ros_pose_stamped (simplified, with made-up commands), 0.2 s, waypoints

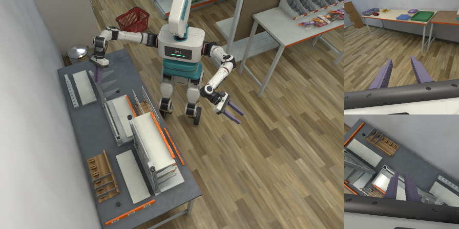R 581 -432 501, 45 -12 -89, -40 -91 -8, 18. L 637 483 483, 21 86 -47, 97 -24 0, 54. Base. Camera 1471 286 1709, -52 -13 -84, -24 97 -1
right_pose: {position: {x: 0.5811, y: -0.4321, z: 0.5008}, orientation: {x: 0.949, y: -0.207, z: 0.238, w: 0.011}}
right_gripper: {position: 0.0181}
left_pose: {position: {x: 0.6373, y: 0.4827, z: 0.4829}, orientation: {x: -0.674, y: -0.529, z: -0.406, w: 0.318}}
left_gripper: {position: 0.0538}
base: {forward: 0.0000, left: 0.0000, turn_left: 0.000}

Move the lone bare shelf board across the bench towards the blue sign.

right_pose: {position: {x: 0.5821, y: -0.4309, z: 0.5006}, orientation: {x: 0.948, y: -0.210, z: 0.237, w: 0.012}}
left_pose: {position: {x: 0.6379, y: 0.4836, z: 0.4819}, orientation: {x: -0.671, y: -0.532, z: -0.406, w: 0.321}}
base: {forward: 0.1136, left: 0.0130, turn_left: 0.222}
